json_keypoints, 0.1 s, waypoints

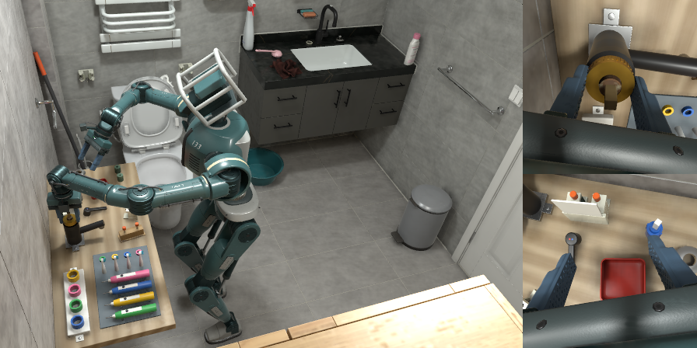R 515 -158 176, 55 27 -79, 44 -90 0, 78. L 604 92 123, -1 1 -100, -99 15 1, 46. Base. Camera 468 1479 1492, -30 -70 -65, -94 33 9
{"right": {"points": [448.8, -190.6, 270.6, 493.6, -114.0, 176.0, 536.8, -202.3, 176.0]}, "left": {"points": [604.9, 91.1, 243.5, 570.8, 97.0, 123.9, 636.2, 87.0, 123.1]}, "base": [0.0, 0.0, 0.000]}

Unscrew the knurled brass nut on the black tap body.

{"right": {"points": [448.6, -191.4, 270.2, 493.4, -114.7, 175.7, 536.6, -203.0, 175.7]}, "left": {"points": [605.2, 87.8, 242.9, 575.3, 80.7, 123.5, 629.0, 99.0, 122.4]}, "base": [-0.5, 0.4, 0.000]}
